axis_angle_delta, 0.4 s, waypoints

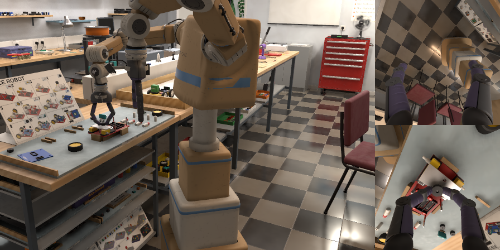R 404 -271 82, 0 0 -100, 99 -13 0, 18, tips 0 -18 146, 0 17 146. L 304 312 299, 0 0 -100, 0 -100 0, 126, tips 0 75 146, 0 -74 147. Base. Camera 407 1311 588, -23 -92 -32, -97 24 2

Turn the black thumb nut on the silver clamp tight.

right position: 0.0 0.0 0.1; rotation: 0.03 -0.16 0.99 0.1; gripper: 2.3; thumb: 0.0 -0.4 0.0; index: 0.0 0.3 0.0
left position: 0.0 0.0 0.0; rotation: -0.05 1.00 0.00 0.1
base: 0.0 0.0 0.0
